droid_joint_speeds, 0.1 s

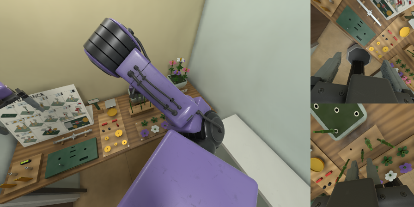R joints 132 -11 -32 110 61 -42 11, 458 -403 162, 5 -7 -100, -84 -54 0, 22. L joints 141 -7 29 62 16 -96 58, 565 38 405, 0 0 -100, 0 -100 0, 94. Torso joints 830. Base. Head -55 52. Camera 93 -61 730, 35 -50 -79, -82 -58 0

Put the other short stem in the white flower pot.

[-0.23, 0.14, 0.12, -0.08, 0.04, 0.28, -0.16, 0.77, 0.02, 0.01, 0.00, 0.03, -0.01, 0.02, -0.01, 0.00, 0.000, 0.000, 0.000, 0.00, 0.00, 0.00]
